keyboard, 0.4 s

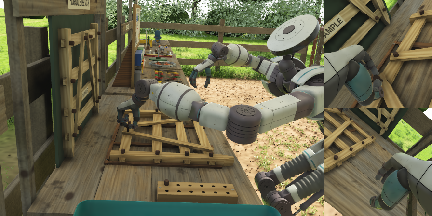R 267 429 1970, 1 100 0, -98 1 -19, 52, tips 21 22 153, 30 94 155, 5 94 155. L -139 533 1412, -2 100 1, 85 3 -53, 3, tips 24 -40 134, 27 -73 135, 9 -55 81. Base. Camera 588, 1 29 96, 100 -5 0

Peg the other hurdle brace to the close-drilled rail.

R> x1 L> f17 x3
